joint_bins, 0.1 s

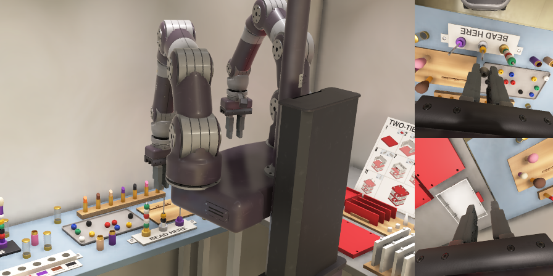R joints 24 10 42 93 0 36 0, 385 -338 241, -1 0 -100, 41 91 0, 26. L joints -31 27 35 95 0 22 23, 372 -2 157, 1 0 -100, 15 99 0, 16. Torso joints 813. Base. Camera -883 1168 902, 64 -69 -33, -72 -69 5

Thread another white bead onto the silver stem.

128 128 128 128 128 128 128 70 127 128 128 129 128 127 129 27 128 128 128 128
